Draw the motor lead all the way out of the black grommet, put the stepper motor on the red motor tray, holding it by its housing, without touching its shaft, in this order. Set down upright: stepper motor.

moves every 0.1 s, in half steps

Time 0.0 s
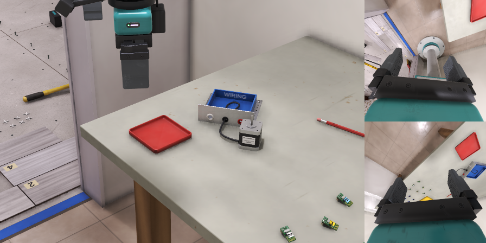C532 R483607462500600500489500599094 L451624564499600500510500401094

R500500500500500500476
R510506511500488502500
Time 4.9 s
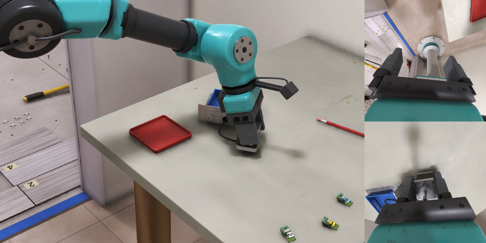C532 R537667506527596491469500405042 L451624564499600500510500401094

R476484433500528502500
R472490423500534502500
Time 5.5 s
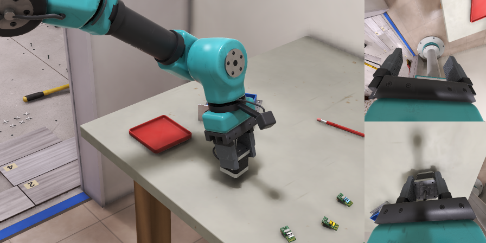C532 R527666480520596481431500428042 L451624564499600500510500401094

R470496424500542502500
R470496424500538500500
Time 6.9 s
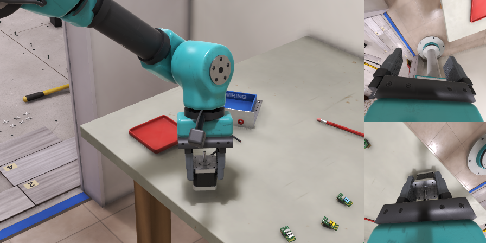C532 R510662468500596473400501504042 L451624564499600500510500401094

R442478569500582502500
R438478582500580502500
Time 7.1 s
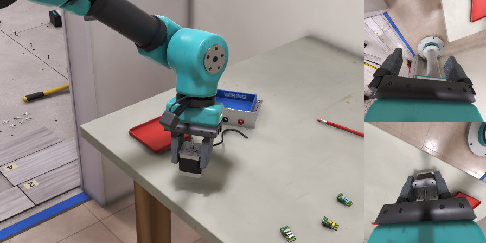C532 R504660476491596474406500534042 L451624564499600500510500401094

R438482596500582502500
R443488608500582502500
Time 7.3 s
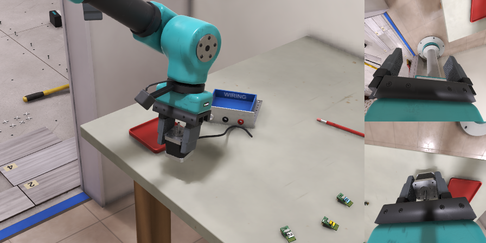C532 R497658488483596478421500561042 L451624564499600500510500401094

R450492615500582500500
R461500617500582500500
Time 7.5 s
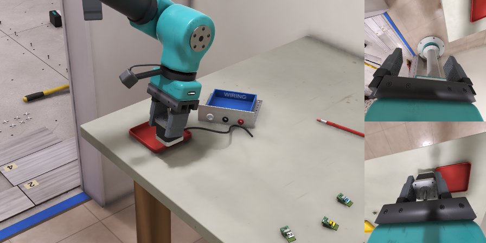C532 R492658500478596484444501583042 L451624564499600500510500401094

R471510616502578502500
R478528594502562502500
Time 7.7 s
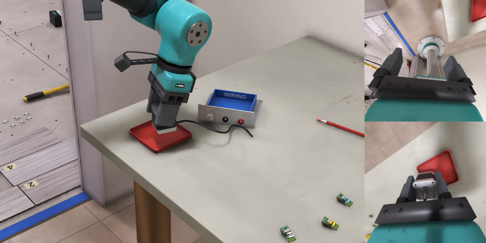C532 R489660512474596491469501595042 L451624564499600500510500401094

R484542569500544500500
R492544540500524500500
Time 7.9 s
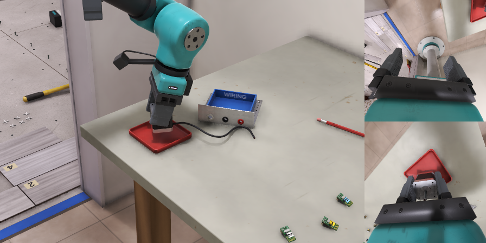C532 R487665519473596494482501598042 L451624564499600500510500401094

R498536514
R502522502
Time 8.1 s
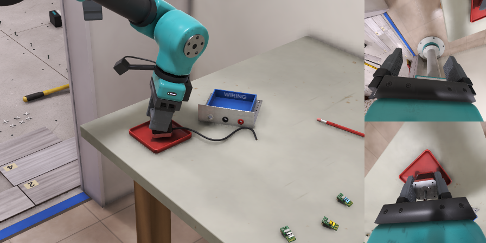C532 R487669519472596495483501599042 L451624564499600500510500401094

R500512500
R500504500
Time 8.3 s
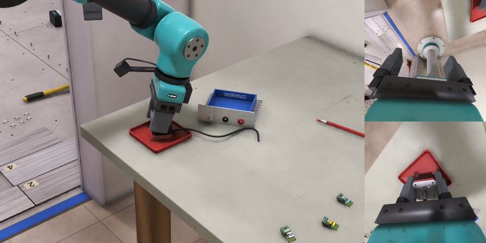C532 R487669519472596495483500599042 L451624564499600500510500401094

hold
hold
